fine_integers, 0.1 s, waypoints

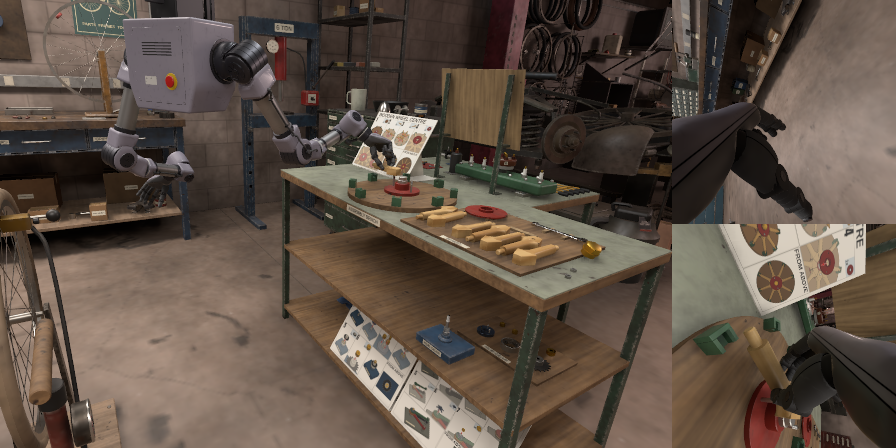R 580 -467 895, -26 -51 -82, 88 -48 2, 20, tips 15 29 124, 22 64 125, 5 64 125, -12 43 56, -28 40 51. L 188 446 668, -52 1 -85, -22 -97 12, 96, tips 15 12 123, 26 -105 124, 5 -106 125, -16 -106 122, -40 -102 103. Base. Camera -982 -1097 1232, 83 45 -33, 49 -87 4
57968,-46710,89505,23430,13775,-7291,1955,1514,2941,12394,2197,6388,12514,500,6404,12545,-1175,4258,5579,-2774,4014,5112,18845,44559,66751,29426,-3819,-8353,9600,1503,1198,12309,2592,-10543,12443,500,-10620,12530,-1612,-10635,12168,-3972,-10203,10318,0,0,0

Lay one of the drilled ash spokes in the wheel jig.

57958,-46671,87147,23436,13778,-7284,515,1895,6127,11028,2097,4842,11956,500,4724,11802,-1164,4262,5571,-2733,3942,5159,18855,44528,66844,29419,-3845,-8255,9600,1500,1195,12310,2592,-10540,12445,500,-10616,12531,-1612,-10634,12168,-3972,-10201,10319,-10,9,-1
